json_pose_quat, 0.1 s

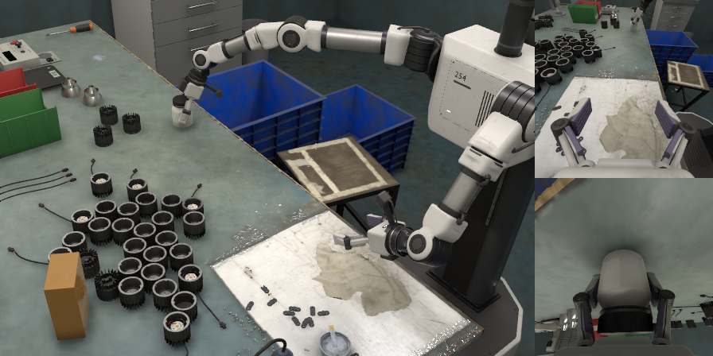R 565 -811 38, 39 -15 -91, 39 92 2, 67. L 619 60 184, 2 -91 -42, -100 -2 0, 96. Camera 1404 721 1060, -50 -63 -59, -80 60 4
{"right": {"position": [0.565, -0.811, 0.038], "rotation": [0.209, 0.198, 0.957, -0.034], "gripper": 0.067}, "left": {"position": [0.619, 0.060, 0.184], "rotation": [0.376, 0.602, -0.589, 0.385], "gripper": 0.096}}

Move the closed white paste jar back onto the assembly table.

{"right": {"position": [0.567, -0.811, 0.036], "rotation": [0.212, 0.198, 0.956, -0.035], "gripper": 0.057}, "left": {"rotation": [0.377, 0.601, -0.589, 0.386]}}
